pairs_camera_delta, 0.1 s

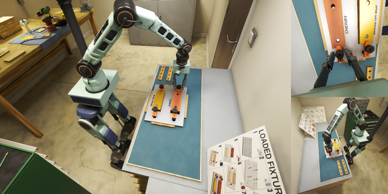R 221 -73 1018, 7 70 71, -99 -4 13, 40. Base. Camera 786, -8 -69 -72

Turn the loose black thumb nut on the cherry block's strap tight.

position x=-1 y=+0 z=+0 rotation rx=-1.5 ry=-14.0 rz=-14.6 grip=-18 | base forward=+0 left=+0 turn_left=+0.0
